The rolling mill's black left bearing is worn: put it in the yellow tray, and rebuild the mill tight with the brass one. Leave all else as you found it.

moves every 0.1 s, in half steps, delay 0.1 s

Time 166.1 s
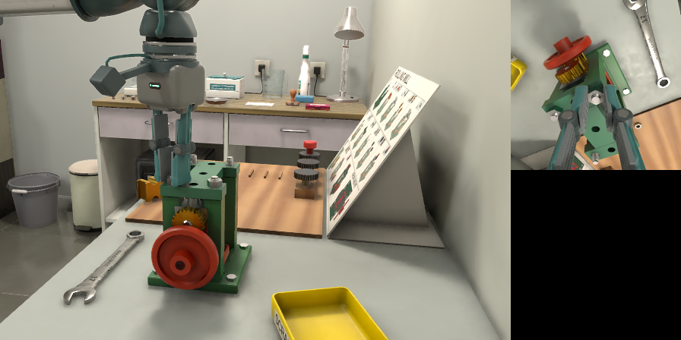C516 R468543396500600500416500555016e444487400

R500500502500452500500
R500500500500466500500
R500500500500482500500
hold
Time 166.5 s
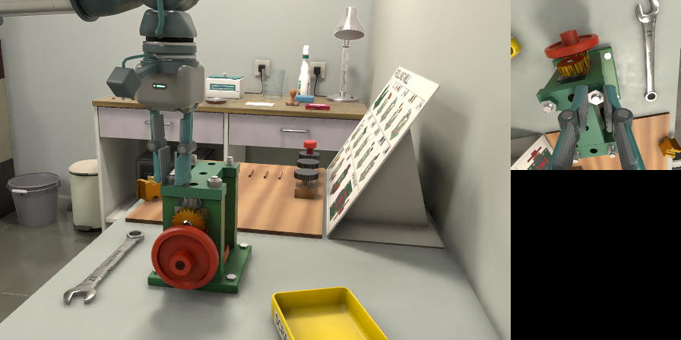C516 R468543396500600500405500531016e444487400

hold
hold
R500500502500460500500
R500498502500420500500
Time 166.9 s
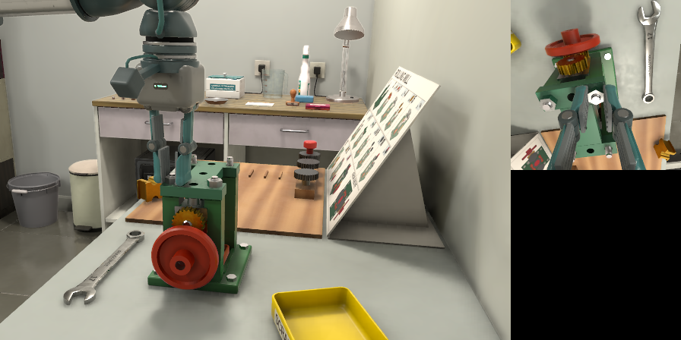C516 R468543396500600500404500529016e444487400

R500498500500386500500
R500498500500372500500
R500498500500368500500
R500498500500366500500
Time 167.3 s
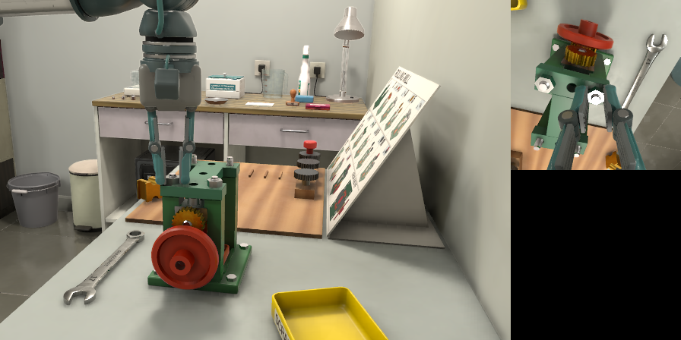C516 R468543396500600500404500473016e444487400

R500498502500366500500
R500498502500364500500
R500498502500364500500
R500498500500364500500
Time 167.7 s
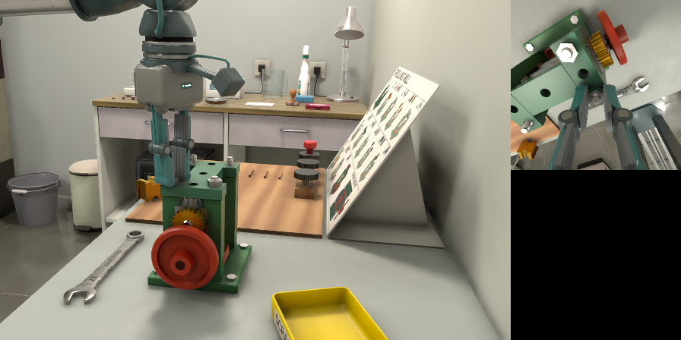C516 R468542396500600500453500412016e444487400

R500498500500366500500
R500498500500366500500
R500498502500366500500
R500498502500364500500
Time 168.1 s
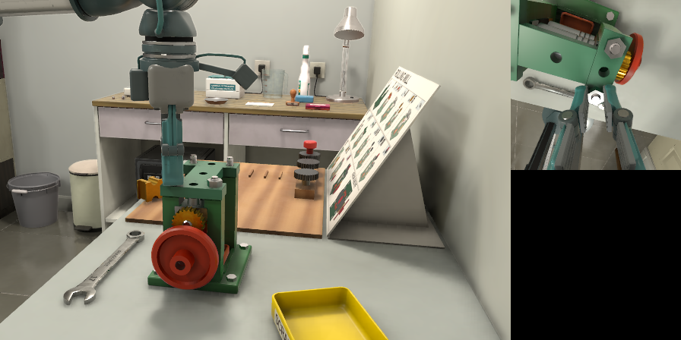C516 R468542396500600500531500405016e444487400

R500498502500364500500
R500498502500364500500
R500498502500366500500
R500498502500366500500
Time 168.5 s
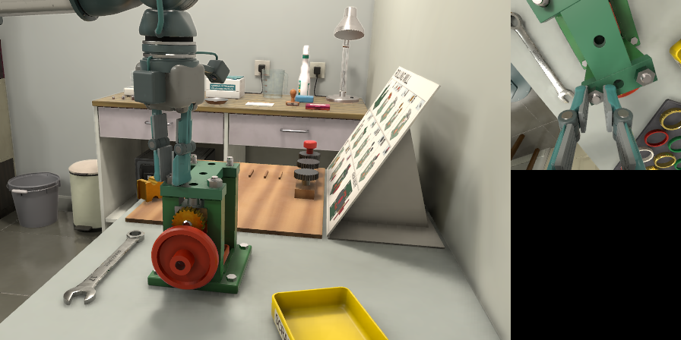C516 R468542396500600500590500457016e444487400

R500498502500366500500
R500498502500364500500
R500498502500364500500
R500498502500368500500
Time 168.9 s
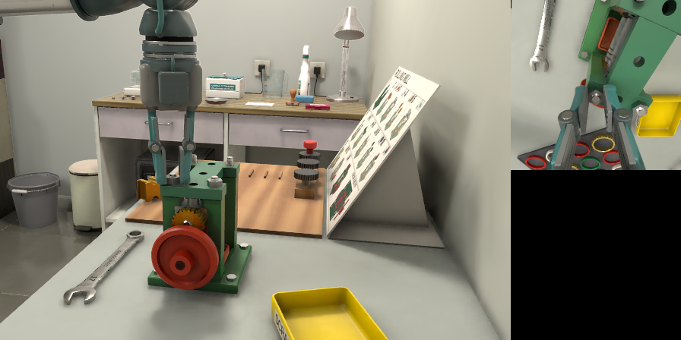C516 R468542396500600500594500535016e444487400

R500498502500382500500
R500498502500400500510
R500498502500436500509
R500498502500468500500
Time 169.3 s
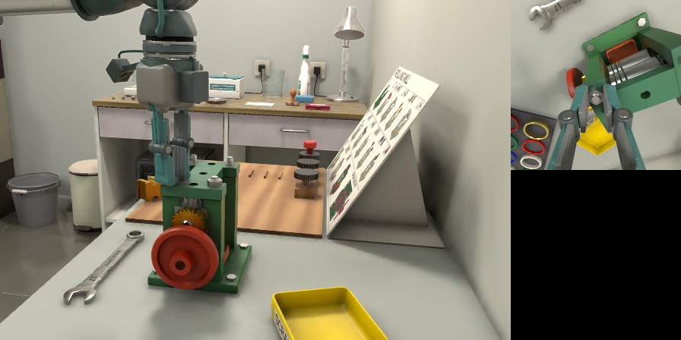C516 R468542396500600500547500588016e444487400

hold
hold
R500502498
R500502498500508500500
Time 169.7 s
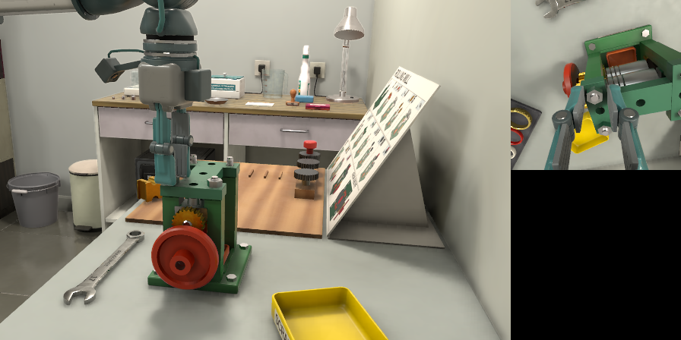C516 R469542397500600500534500594025e444487400

R500500500500542500500
R500500500500582500500
R500500500500614500500
R500500500500630500500
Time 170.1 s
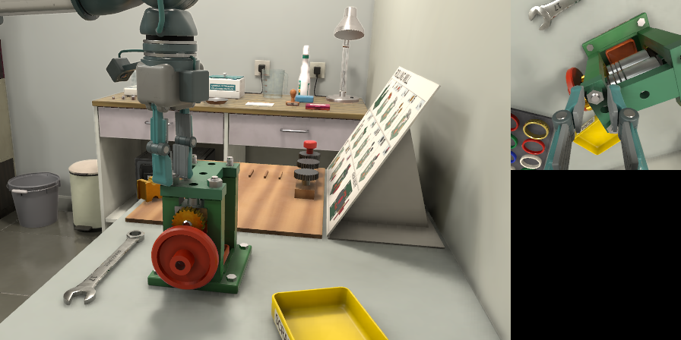C516 R469542396500600500560500580025e444487400

R500500500500638500500
R500500500500640500500
R500500500500640500500
R500500500500640500500
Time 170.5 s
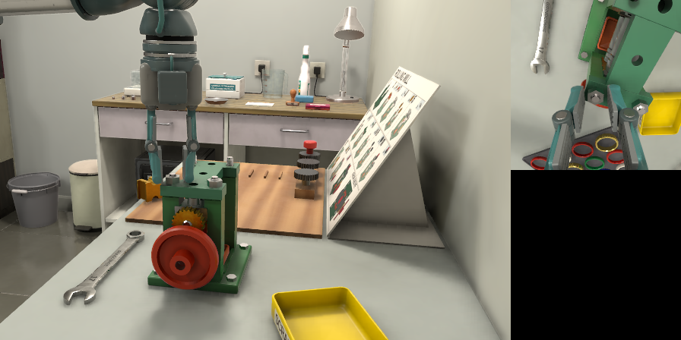C516 R469542396500600500599500511025e444487400

R500500500500640500500
R500500500500638500500
R500500500500638500500
R500500500500640500500
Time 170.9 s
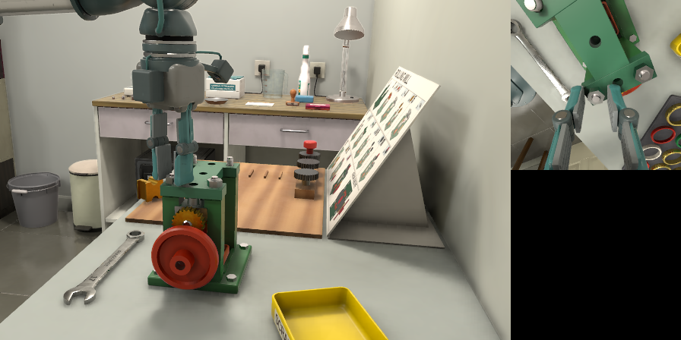C516 R468542396500600500575500434025e444487400

R500500500500640500500
R500500500500640500500
R500500500500640500500
R500500500500640500500
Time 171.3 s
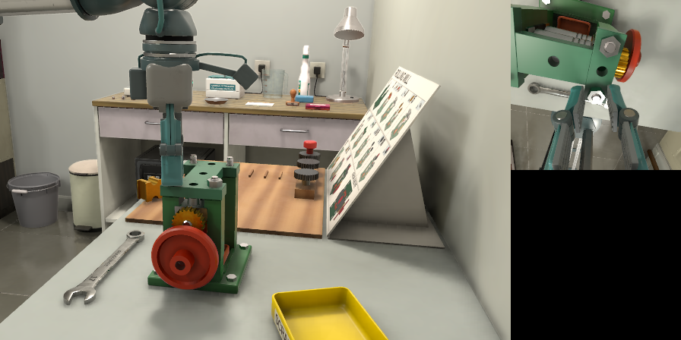C516 R468542396500600500501500400025e444487400

R500500500500638500500
R500500500500638500500
R500500500500640500500
R500500500500640500500
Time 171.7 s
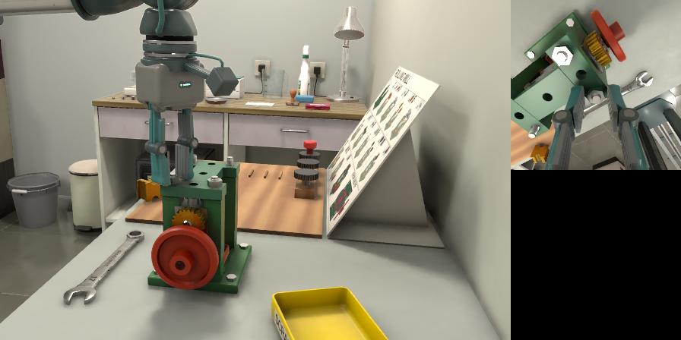C516 R468542396500600500427500432025e444487400

R500500500500640500500
R500500500500640500500
R500500500500640500500
R500500500500636500500
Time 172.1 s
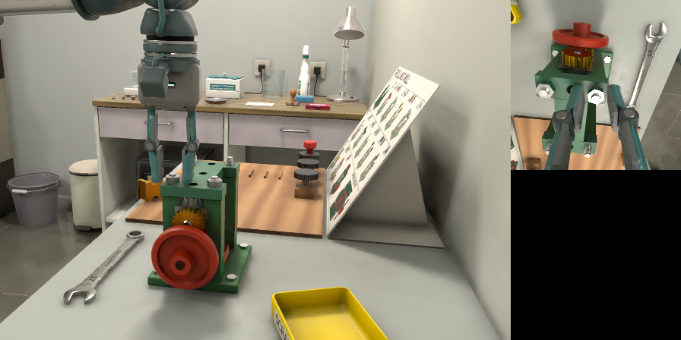C516 R469542396500600500400500509025e444487400

R500500500500622500500
R500500500500602500500
R500500500500566498500
R500500500500534498500
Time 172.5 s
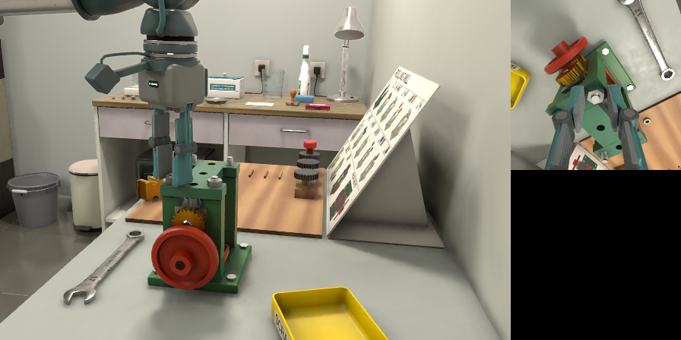C516 R469542396500600500429500571025e444487400

hold
R500500500500502500475
hold
hold
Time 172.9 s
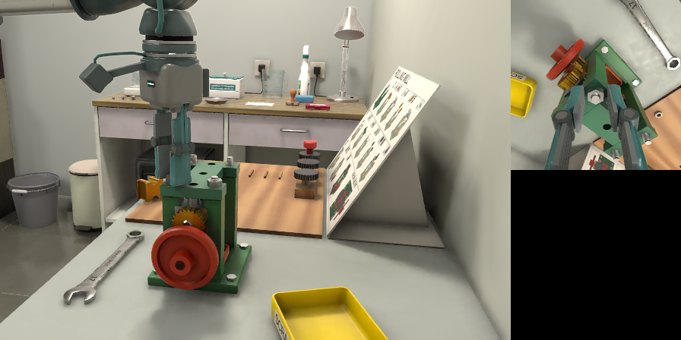C516 R469542396500600500436500577025e444487400

hold
hold
hold
hold
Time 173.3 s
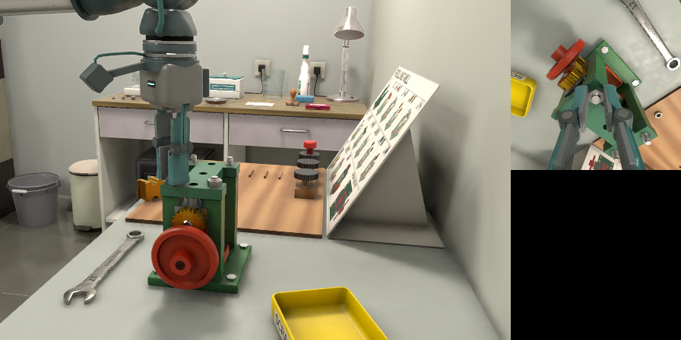C516 R469542396500600500436500577016e444487400

hold
R500500500500458500500
R500500500500416500500
R500500500500380500500
R500500500500368500500
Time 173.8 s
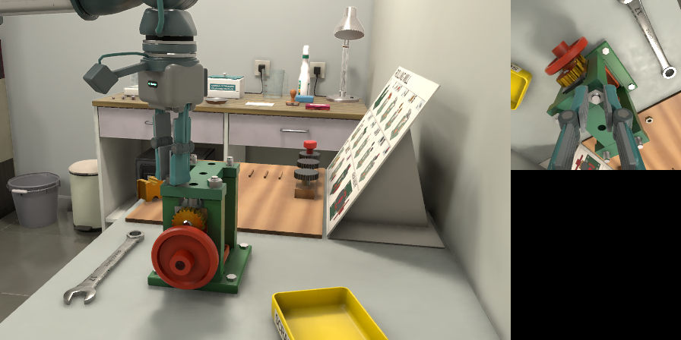C516 R469542396500600500421500562016e444487400

R500500500500364500500
R500500500500362500500
R500500500500360500500
R500500500500360500500
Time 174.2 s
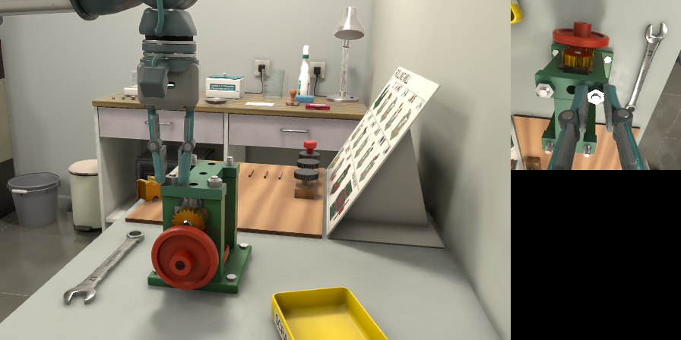C516 R468542396500600500401500487016e444487400

R500500500500360500500
R500500500500360500500
R502500500500360500500
R502500500500360500500
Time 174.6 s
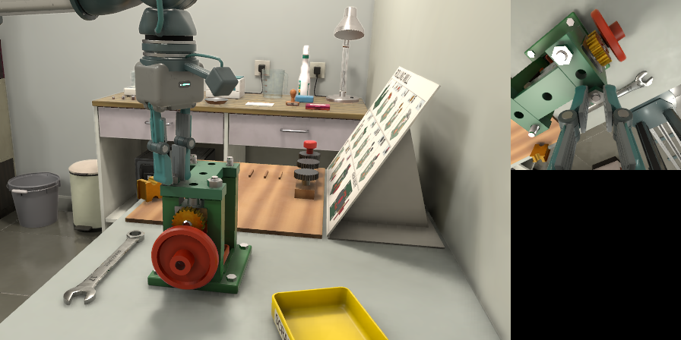C516 R468542396500600500443500418016e444487400

R502500500500362500500
R502500502500362500500
R502500502500360500500
R502500502500360500500
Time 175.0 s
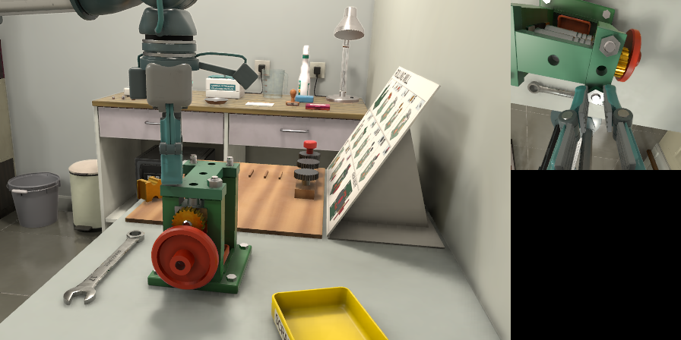C516 R468542396500600500522500403016e444487400

R500500502500360500500
R500500502500360500500
R500500502500360500500
R500500502500360500500
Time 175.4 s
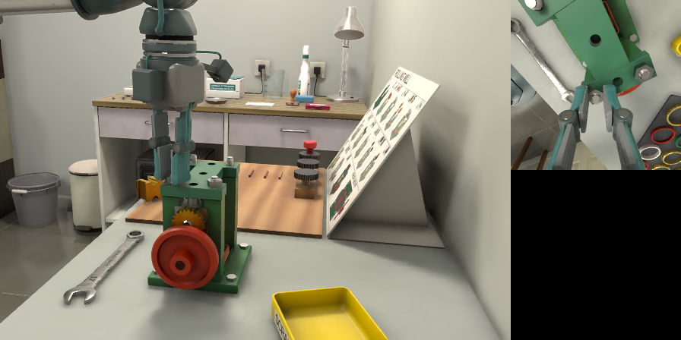C516 R468542396500600500587500451016e444487400

R500500502500360500500
R500500502500360500500
R500500502500360500500
R500500502500364500500
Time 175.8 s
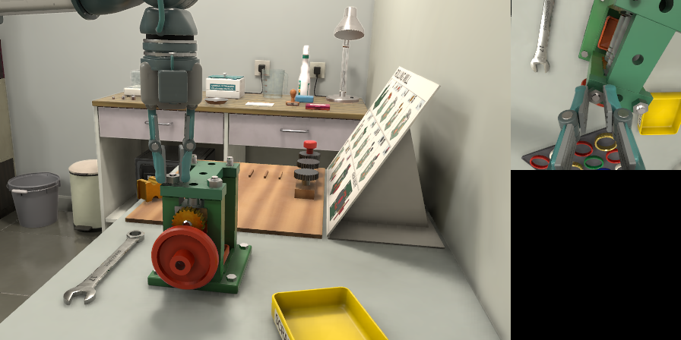C516 R468542396500600500595500532016e444487400

R500500502500378500500
R500500502500398500510
R500500502500434500509
R500500502500466500500
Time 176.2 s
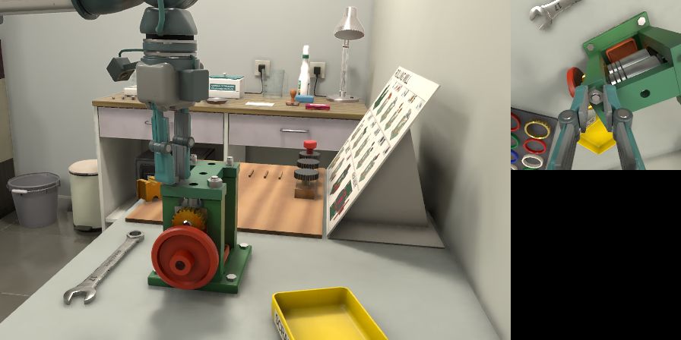C516 R469542396500600500548500588016e444487400

hold
hold
hold
R500500498500508500500
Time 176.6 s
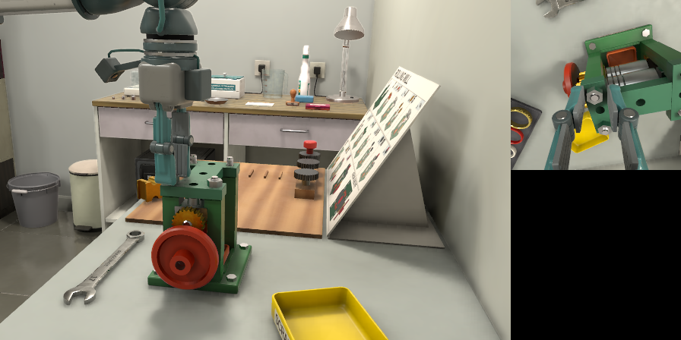C516 R469542397500600500534500594025e444487400

R500500498500542500500
R500500500500582500500
R500500500500616500500
R500500500500632500500
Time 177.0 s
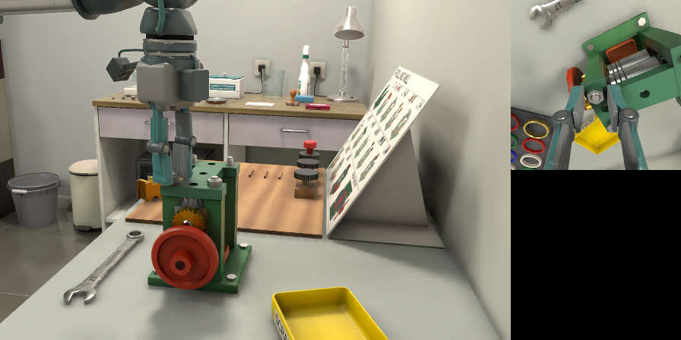C516 R469542396500600500560500580025e444487400

R500500500500638500500
R500500500500638500500
R500500500500638500500
R500500500500638500500
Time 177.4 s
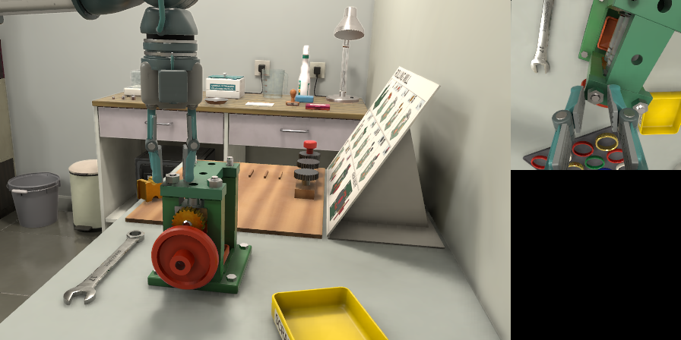C516 R469542396500600500599500511025e444487400

R500500500500640500500
R500500500500640500500
R500500500500640500500
R500500500500640500500
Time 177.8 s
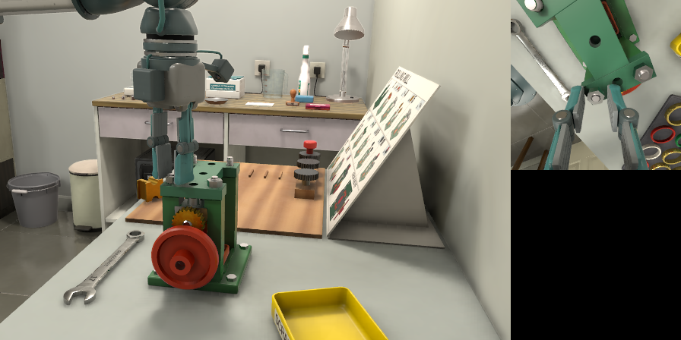C516 R469542396500600500575500434025e444487400

R500500500500640500500
R500500500500640500500
R500500500500640500500
R500500500500638500500
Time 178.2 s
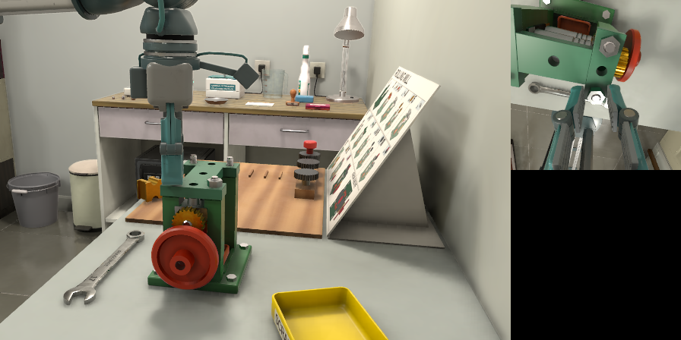C516 R469542396500600500501500400025e444487400

R500500500500638500500
R500500500500640500500
R500500500500640500500
R500500500500640500500
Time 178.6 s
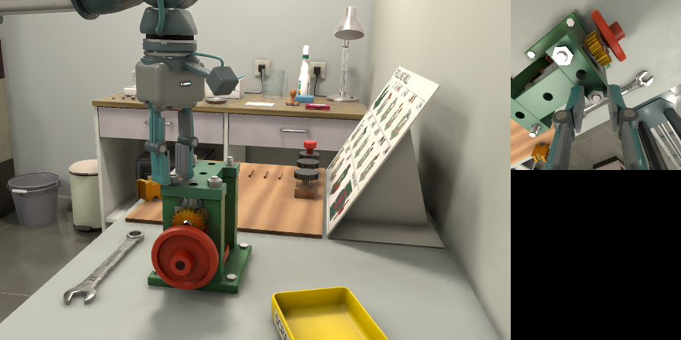C516 R469542396500600500427500432025e444487400

R500500500500640500500
R500500500500640500500
R500500500500640500500
R500500500500636500500
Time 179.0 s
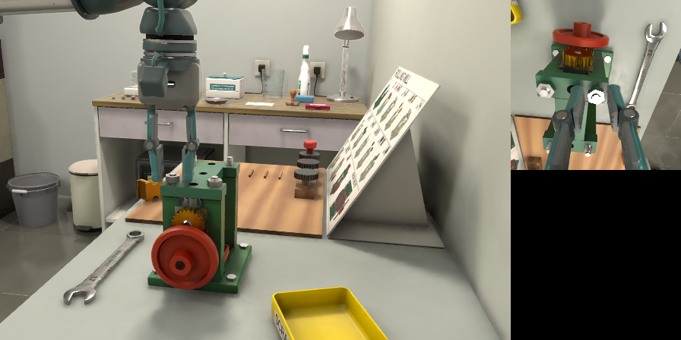C516 R469542396500600500400500509025e444487400

R500500500500622500500
R500500500500602500500
R500500500500566500500
hold
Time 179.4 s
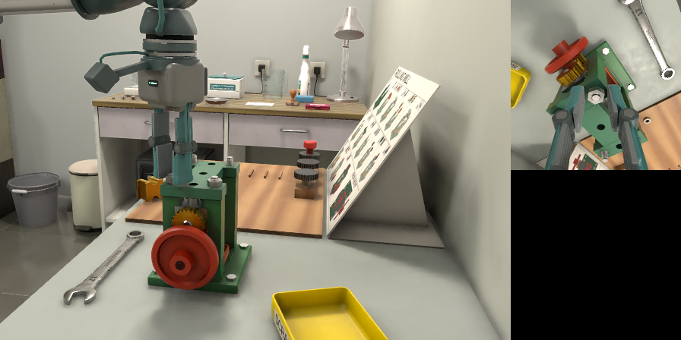C516 R469542396500600500429500571025e444487400

R500500500500510500500
R500500500500502500475
hold
hold
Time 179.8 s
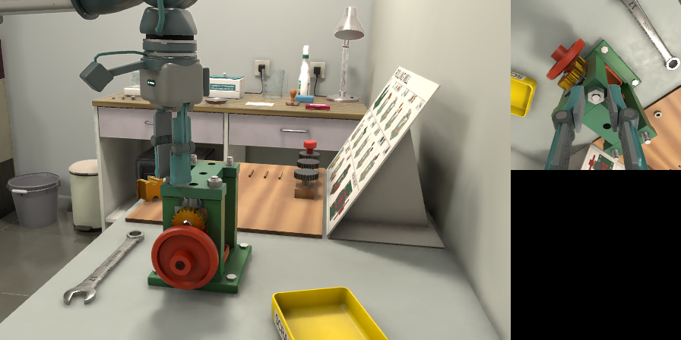C516 R469542396500600500436500577025e444487400

hold
hold
hold
hold
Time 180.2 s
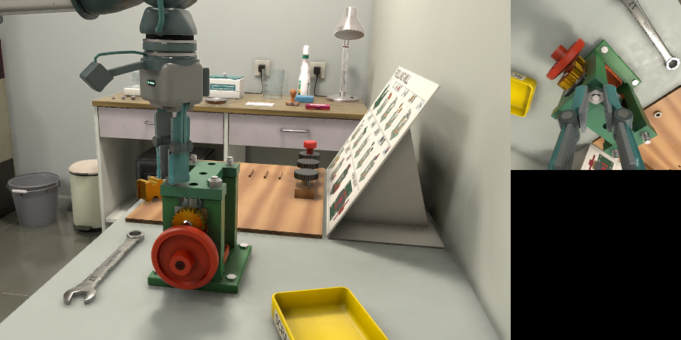C516 R469542396500600500436500577016e444487400

hold
R500500500500458500500
R500500500500416500500
R500500500500382500500
R500500500500368500500
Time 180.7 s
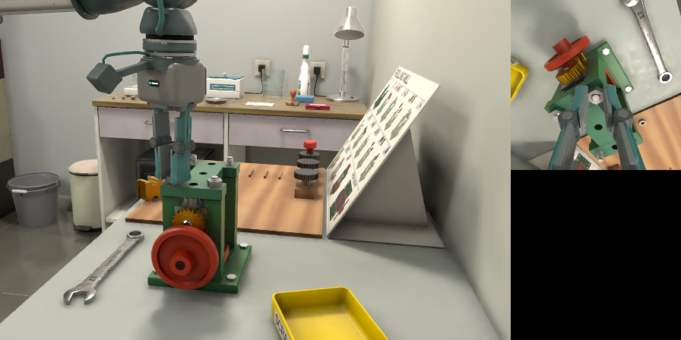C516 R469542396500600500416500555016e444487400

R500500500500362500500
R500500500500360500500
R500500500500362500500
R500500500500362500500
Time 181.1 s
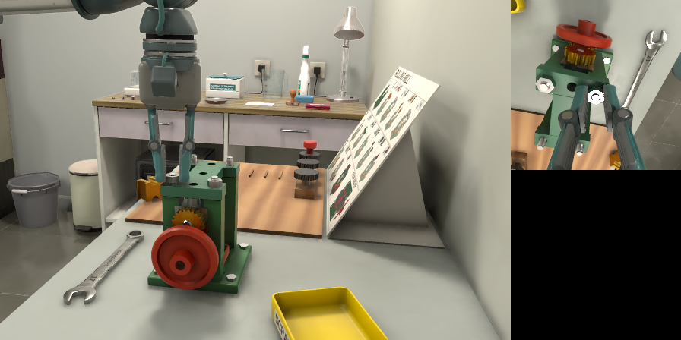C516 R468542396500600500403500476016e444487400

R500500500500360500500
R500500500500360500500
R500500500500360500500
R502500500500360500500
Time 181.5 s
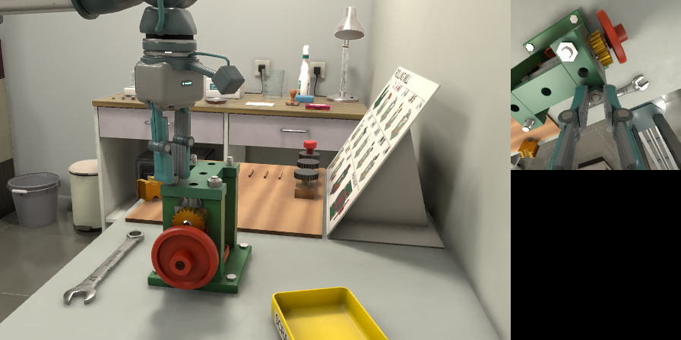C516 R468542396500600500452500412016e444487400

R502500500500360500500
R502500500500360500500
R502500502500360500500
R502500502500362500500
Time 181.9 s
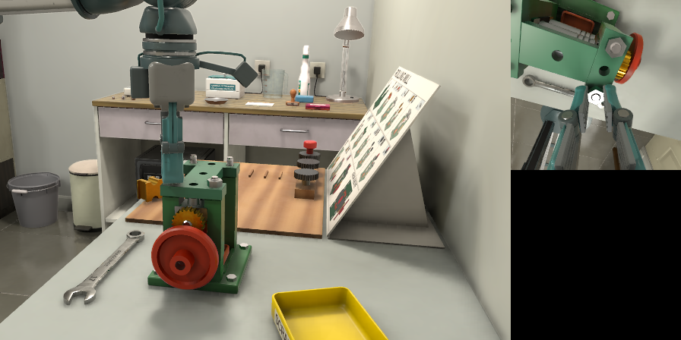C516 R468542396500600500533500406016e444487400

R500500502500362500500
R500500502500360500500
R500500502500360500500
R500500502500360500500
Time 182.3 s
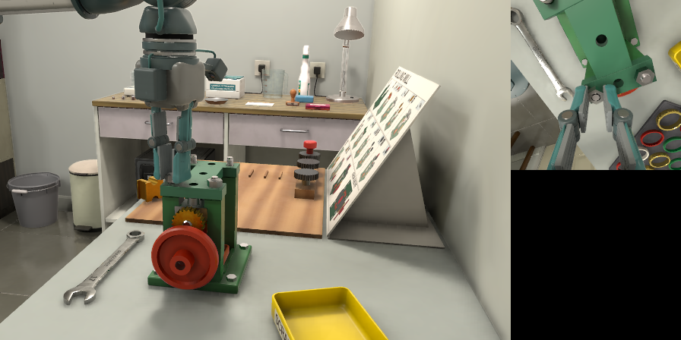C516 R468542396500600500592500461016e444487400

R500500502500360500500
R500500502500360500500
R500500502500360500500
R500500502500364502500
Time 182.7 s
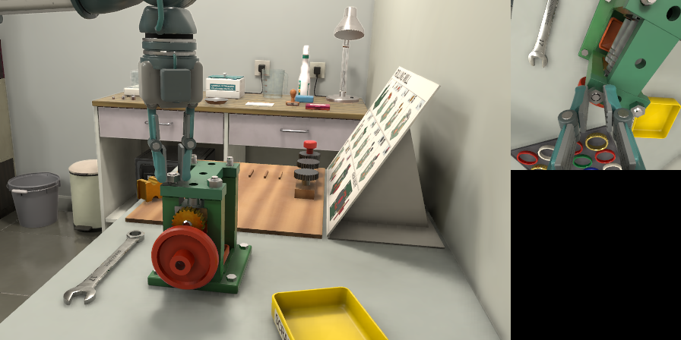C516 R468542396500600500591500542016e444487400

R500500502500376502500
R500500502500398500510
R500500502500434500509
hold
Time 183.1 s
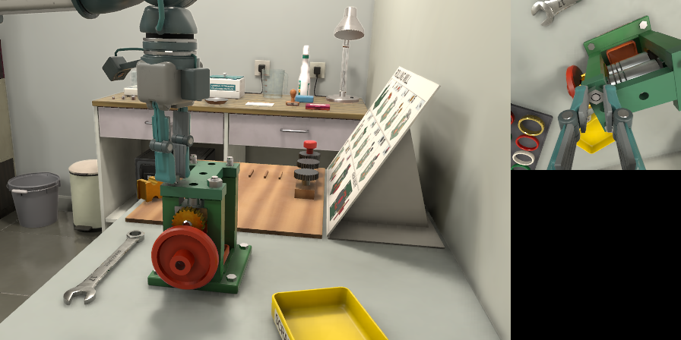C516 R469542396500600500542500591017e444486400

hold
R500500498500504500500
R500500498500540500500
R500500500500582500500
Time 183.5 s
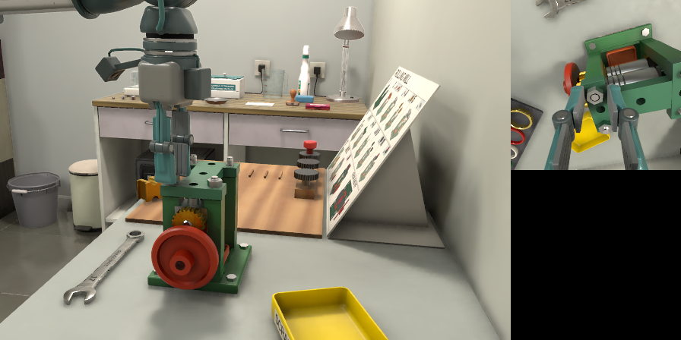C516 R469542396500600500537500593025e444486400

R500500500500616500500
R500500500500632500500
R500500500500636500500
R500500500500638500500
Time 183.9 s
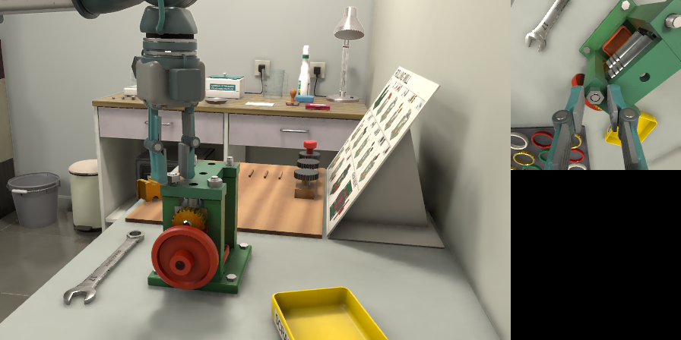C516 R469542396500600500586500550025e444486400

R500500500500640500500
R500500500500640500500
R500500500500640500500
R500500500500640500500
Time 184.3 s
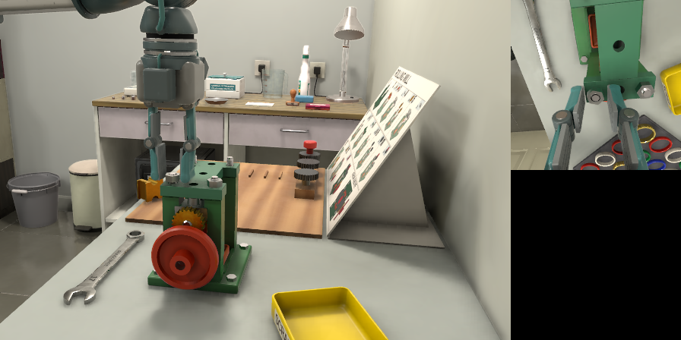C516 R469542396500600500595500470025e444486400

R500500500500640500500
R500500500500640500500
R500500500500638500500
R500500500500638500500
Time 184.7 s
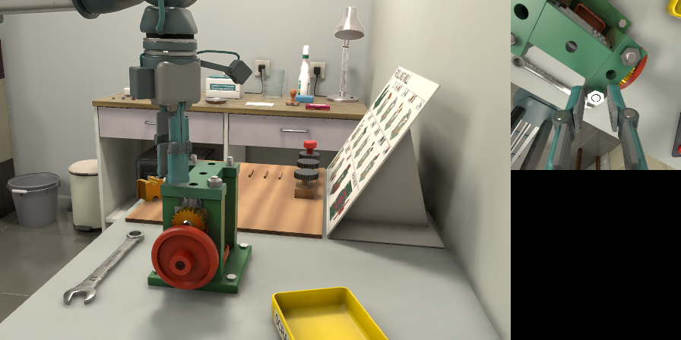C516 R469542396500600500542500409025e444486400

R500500500500640500500
R500500500500640500500
R500500500500640500500
R500500500500640500500
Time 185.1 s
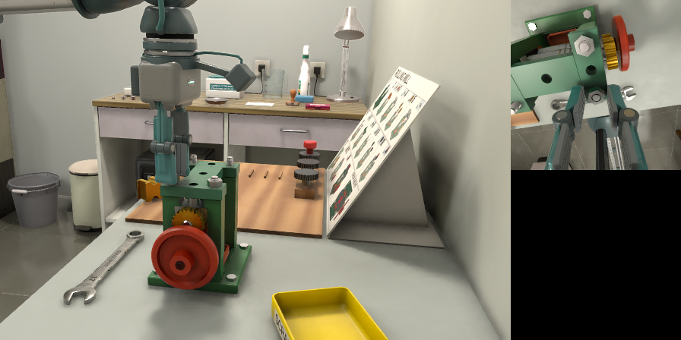C516 R469542396500600500461500408025e444486400

R500500500500640500500
R500500500500640500500
R500500500500638500500
R500500500500638500500
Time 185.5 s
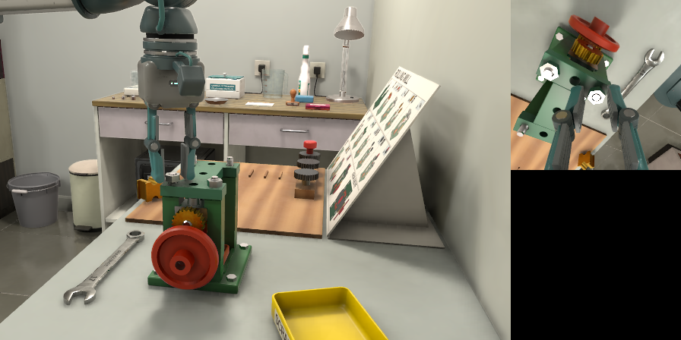C516 R469542396500600500405500468025e444486400

R500500500500640500500
R500500500500638500500
R500500500500624500500
R500500500500602500500
